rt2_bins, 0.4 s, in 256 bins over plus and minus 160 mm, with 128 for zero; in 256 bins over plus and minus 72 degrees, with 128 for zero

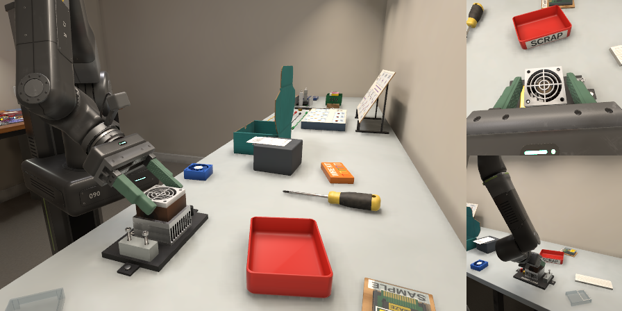R 466 -95 880, 75 25 -61, 31 -95 0, 72. Camera 853 -383 1089, -60 75 -29, 78 62 -1

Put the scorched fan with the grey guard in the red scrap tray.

0 128 128 128 128 128 128 141
